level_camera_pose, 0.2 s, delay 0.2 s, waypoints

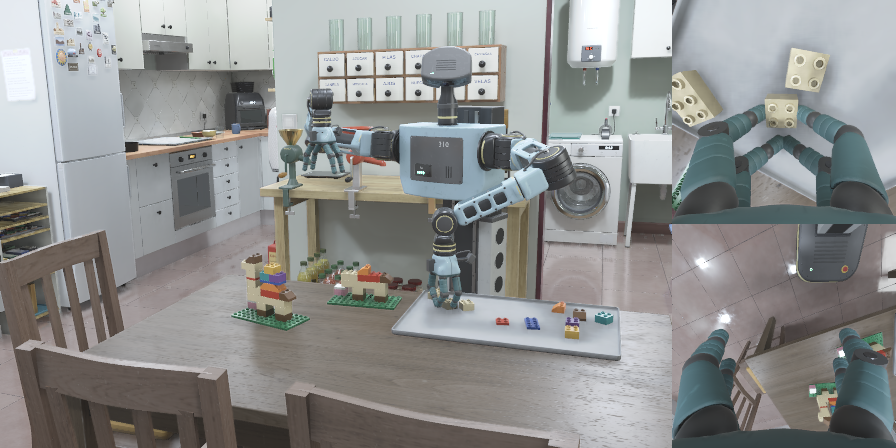R -48 275 2185, 0 100 0, 74 0 -67, 112, tips 19 -66 131, 19 66 131, -19 66 131, -19 -66 131. L 274 584 1717, 0 100 0, 32 0 -95, 24, tips 18 18 130, 19 -23 131, -19 -5 128, -19 4 127. Camera 609, 0 21 98, 100 2 0
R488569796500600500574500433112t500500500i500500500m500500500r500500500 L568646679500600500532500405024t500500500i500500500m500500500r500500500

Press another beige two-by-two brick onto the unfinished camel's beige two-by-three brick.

L568642679500600500532500405010t500470484i500546471m500530476r500470476
